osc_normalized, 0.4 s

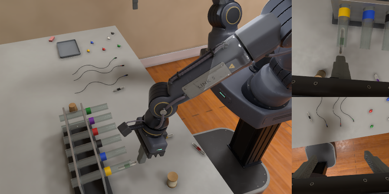R 431 -360 326, 0 0 -100, 0 -100 0, 110. L 573 258 94, 25 2 -97, 8 -100 0, 0. Camera 686 644 696, -23 -71 -66, -95 30 1

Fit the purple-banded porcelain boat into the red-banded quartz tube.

[0.000, 0.000, 0.000, 0.000, 0.000, 0.000, -1.00, 0.031, 0.002, 0.004, 0.000, 0.000, 0.000, 1.00]
